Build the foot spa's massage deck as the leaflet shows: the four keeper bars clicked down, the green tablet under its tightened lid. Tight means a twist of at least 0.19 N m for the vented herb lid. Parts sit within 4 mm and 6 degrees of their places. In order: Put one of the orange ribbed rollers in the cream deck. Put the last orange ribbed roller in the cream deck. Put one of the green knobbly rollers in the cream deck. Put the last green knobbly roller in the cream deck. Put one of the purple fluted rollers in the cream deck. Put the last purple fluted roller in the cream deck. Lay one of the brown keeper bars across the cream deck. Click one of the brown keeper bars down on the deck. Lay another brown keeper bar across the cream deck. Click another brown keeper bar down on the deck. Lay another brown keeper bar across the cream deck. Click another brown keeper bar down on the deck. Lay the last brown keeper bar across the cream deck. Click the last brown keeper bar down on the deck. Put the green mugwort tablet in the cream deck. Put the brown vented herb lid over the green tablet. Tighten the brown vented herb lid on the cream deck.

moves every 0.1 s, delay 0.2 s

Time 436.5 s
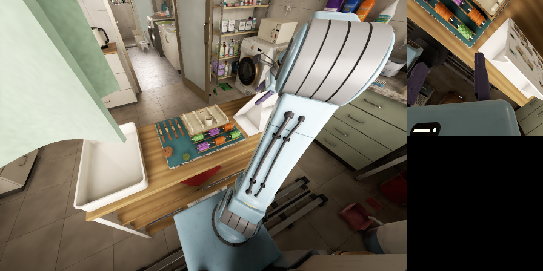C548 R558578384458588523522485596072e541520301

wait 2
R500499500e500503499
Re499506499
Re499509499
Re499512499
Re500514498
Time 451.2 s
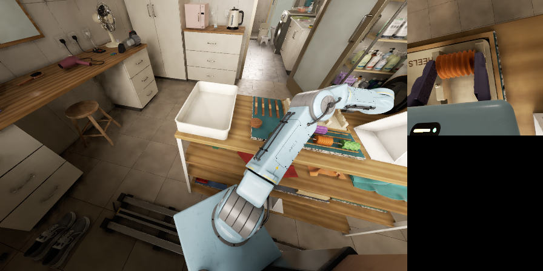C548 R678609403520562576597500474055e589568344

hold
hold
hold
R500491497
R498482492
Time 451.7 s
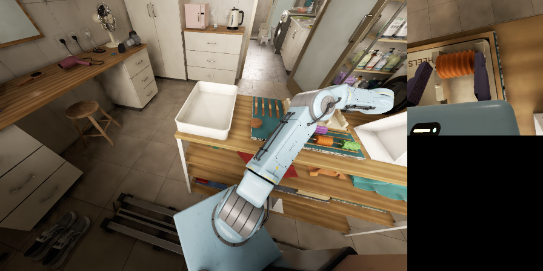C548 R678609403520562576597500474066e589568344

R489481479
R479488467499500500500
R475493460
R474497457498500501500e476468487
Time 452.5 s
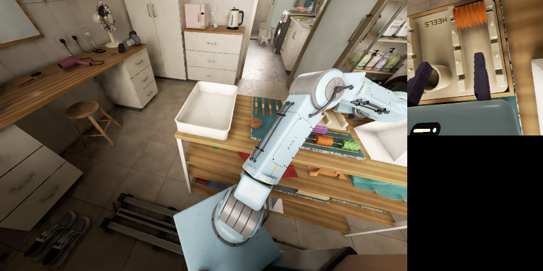C548 R662601375520564574597500474066e573544333

R473500457
R473501457498500501500
R473501456
R474501458498500500500
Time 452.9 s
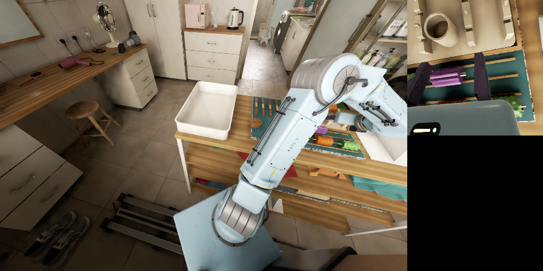C548 R650601356520565573596500474066e565533322

R477503463
R481505471499500501500
R487506479
R492506487
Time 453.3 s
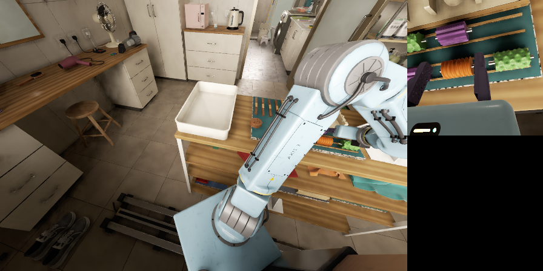C548 R640602342520566572596500474066e559527312

R497505495
hold
R500500500
hold
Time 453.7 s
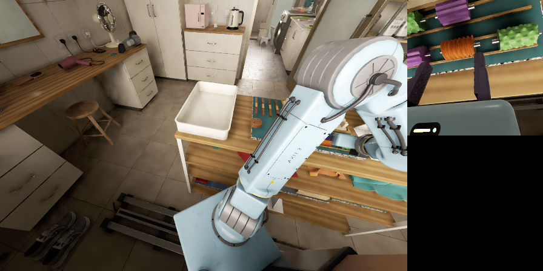C548 R637604337520567572596500474066e559526310

R500501501
R501505506499499500500
R501510511
R502513514
R502514515
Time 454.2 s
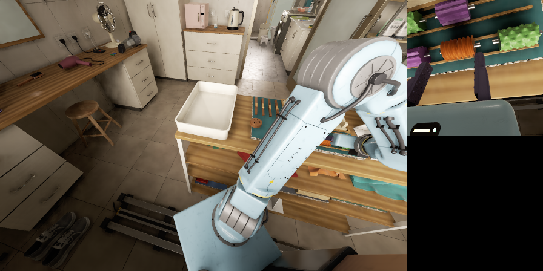C548 R638605339519567572597500474066e560527312

R501512513
R500508509
R500504504
hold
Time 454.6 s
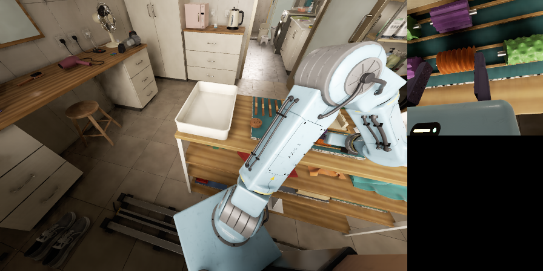C548 R638611345519567572597500474066e562530317

hold
R500500500500500500482
hold
hold
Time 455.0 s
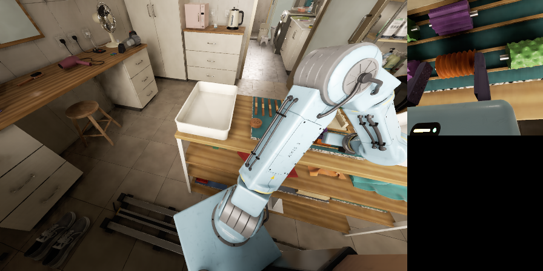C548 R638612345519567572597500474066e562530317

hold
hold
hold
R500490501500500500490
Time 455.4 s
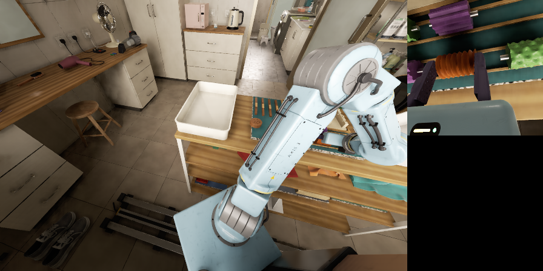C548 R638612345519567572597500474055e562530317

R500479504
R499471514
R499470528501499500500
R499476539
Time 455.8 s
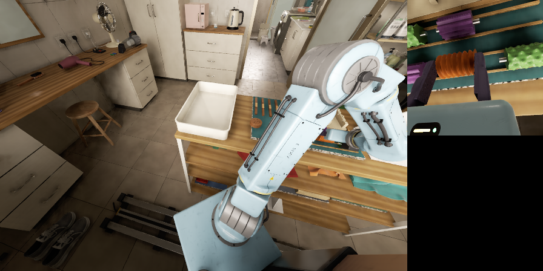C548 R638604348519567572597500474055e558528315

R499483546501500499500
R499490550502500499500
R499494550
R499496550502500500500
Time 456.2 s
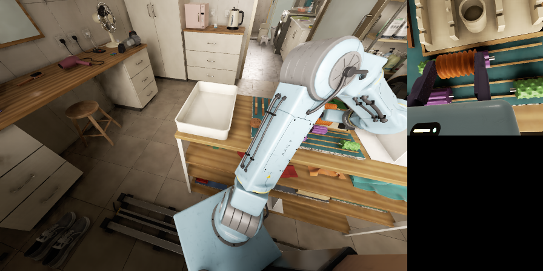C548 R638596367519566573597500475055e554529321

R498495550
R499496549501501499500e496516528
R499497550502500499500
R499500550
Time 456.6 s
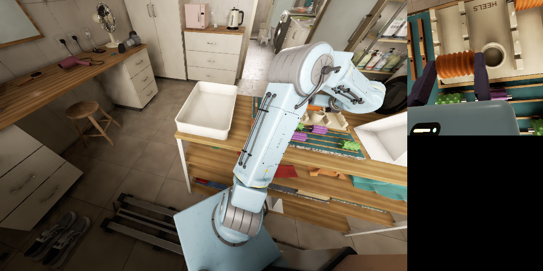C548 R637594390519565574597500475055e552535332

R499504547502500499500
R499512538
R500516527
R501517515501500500500
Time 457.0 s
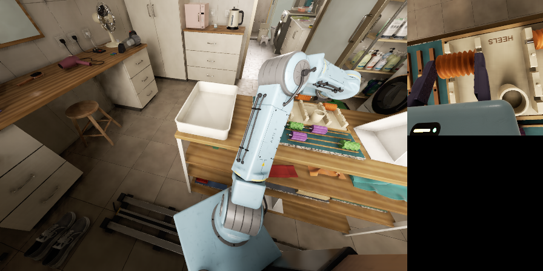C548 R637596409520563575597500475055e553543343

R500514506
hold
R500502500
hold
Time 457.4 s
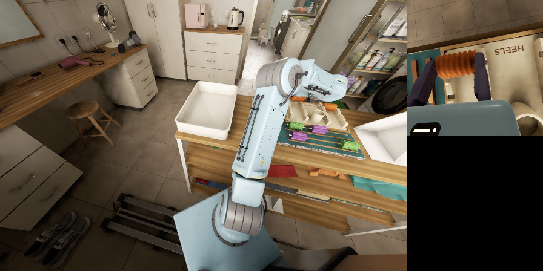C548 R637602414520562576597500475055e554546346

hold
hold
R500502500
R500504501
R500505501500501500500
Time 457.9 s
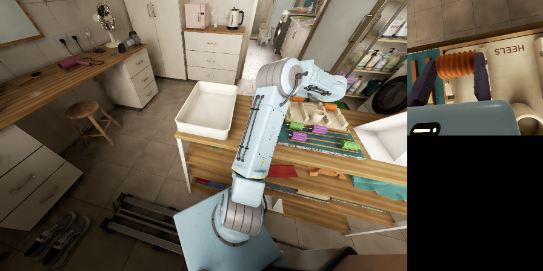C548 R637602414520562576597500475055e554546347

R500506500
R499506499
R500506500
R500505500
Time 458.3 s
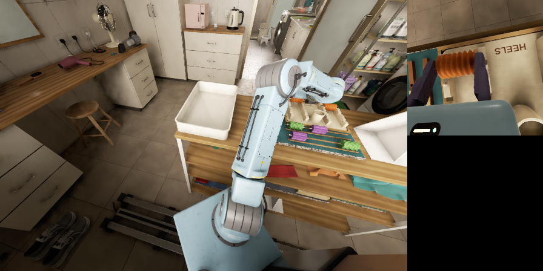C548 R637605414520562575597500474055e554547347

R500506500
R500505500
R500505500
R500505500
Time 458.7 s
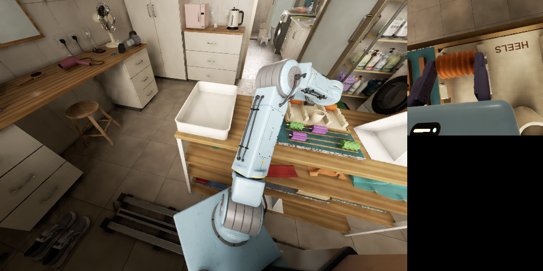C548 R637607414520562575597500474055e554548348

R500505500
R500504500
R500502500500500500511
hold
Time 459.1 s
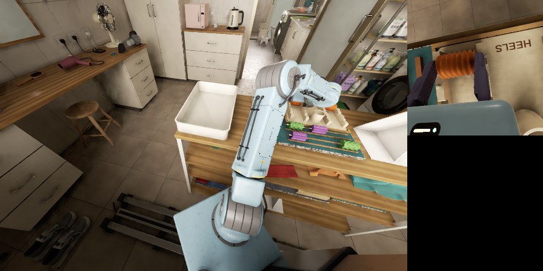C548 R637609414520562576597500474055e554548348

R500501500
hold
hold
R500500500
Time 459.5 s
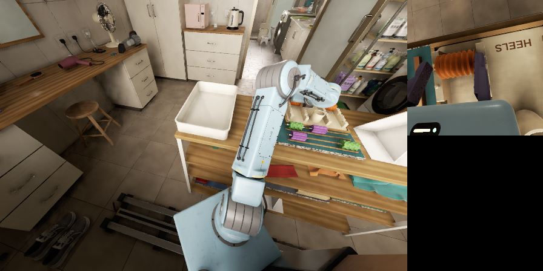C548 R637609414520562575597500474066e555549349

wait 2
R500492495
R498485488
R492486474499499500500
R486492462
R483494455498500501500
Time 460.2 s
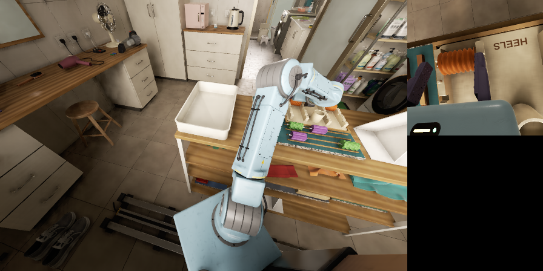C548 R636605410520563575597500474066e553544344

R482496453498500501500
R481498453498499501500e488477470
R481498451498499501500
R482499453498499501500
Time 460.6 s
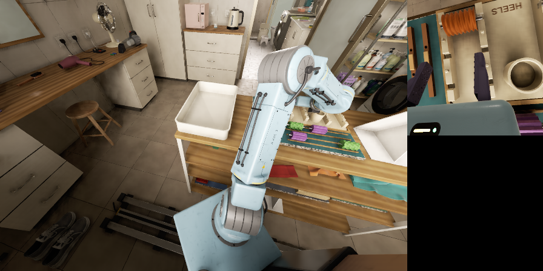C548 R627603388519565574597500475066e547532331

R482499454498500501500
R484501459498500501500
R487503466498499500500
R492505477
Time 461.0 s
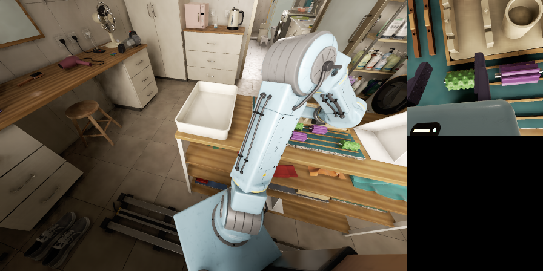C548 R620602370518566573597500476066e544524315

R495506486
R498504494
hold
R500500500
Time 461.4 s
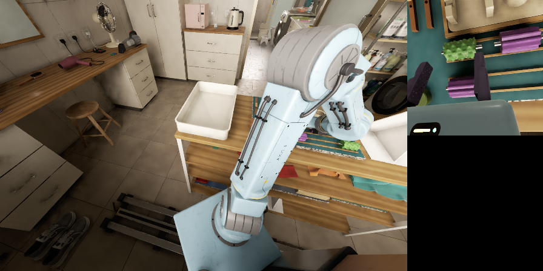C548 R617604361518567572597500477066e543522310

hold
R500501501
R502505505
R503510511
R503514515499501500500
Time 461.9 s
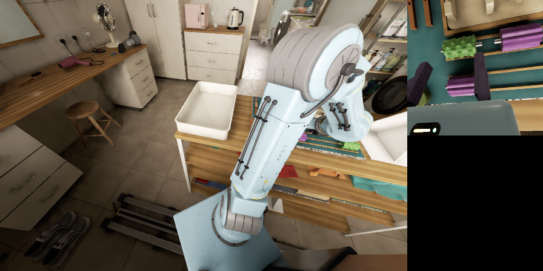C548 R617605362518567572597500477066e544523312

R502514515
R502512513
R502508509
R500504505
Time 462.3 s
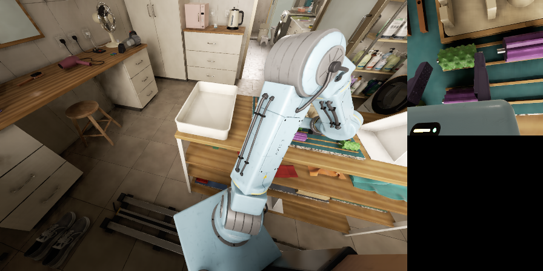C548 R618611368518568571597500476066e545527320

hold
hold
R500500500500500500482
hold
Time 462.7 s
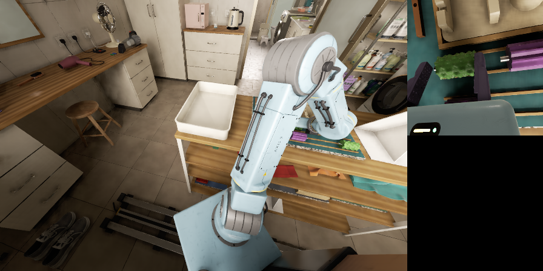C548 R619612369518568571597499476066e546527322

R499500500
hold
hold
hold
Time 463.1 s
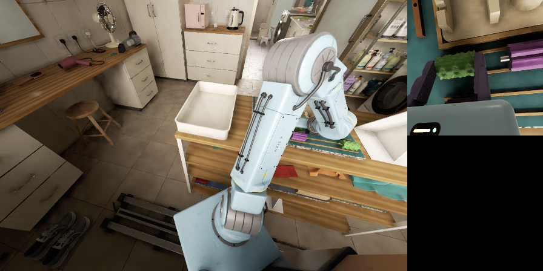C548 R618612369518568571597500476055e545527322

hold
R500500500500500500490
hold
hold
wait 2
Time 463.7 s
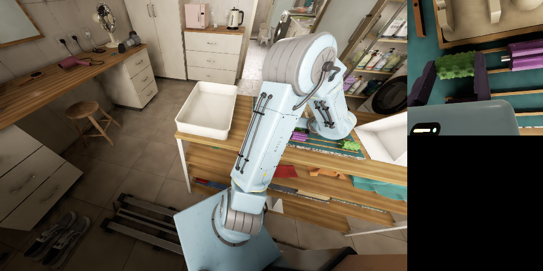C548 R618612369518568571597500476055e545527322

R501491501
R502481504501500500500
R506475513
R512475524501500500500
R516480534502500500500
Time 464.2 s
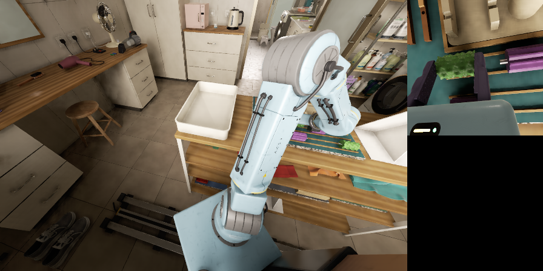C548 R620604374518567572597500476055e544526319

R518487539
R519492541502501499500
R519496540
R516501534502500499500
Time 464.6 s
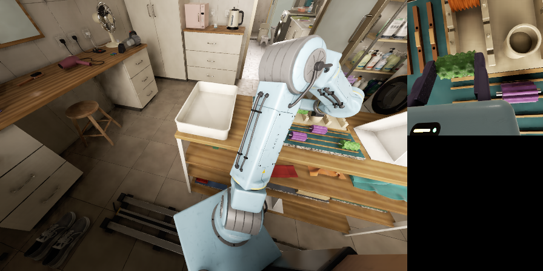C548 R627599388519566573597500475055e546531329

R513506526
R508509516
R504510508
R501506502
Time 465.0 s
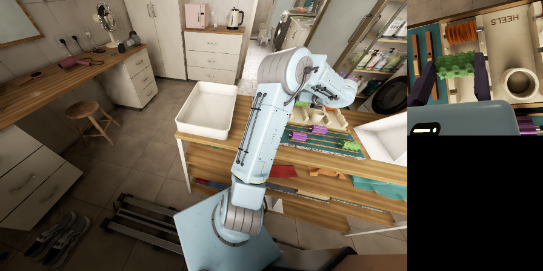C548 R633601400519564574597500475055e550538338

hold
hold
hold
hold
R500502500501501500500
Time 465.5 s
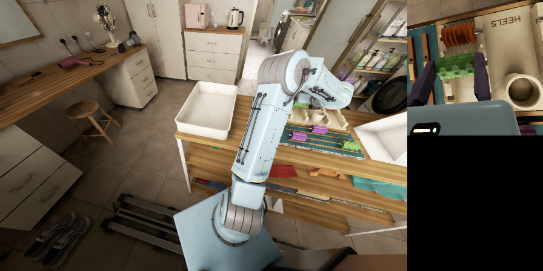C548 R633602401519564574597500475055e551539339

R500504501
R500505501
R500505500
R500505499
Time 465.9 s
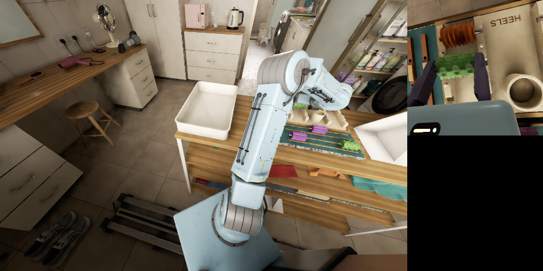C548 R633604401520564575597500474055e551540340

R500506500
R500506500
R500506500
R500506500
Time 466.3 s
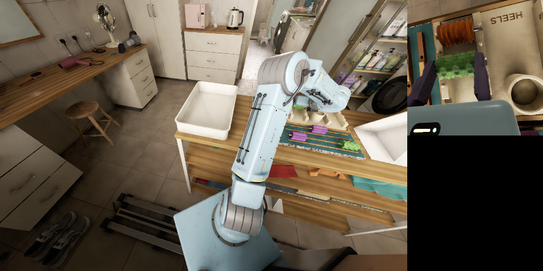C548 R633606401520564575597500474055e552540340

R500506500
R500505500
R500503500
R500501500499500500511
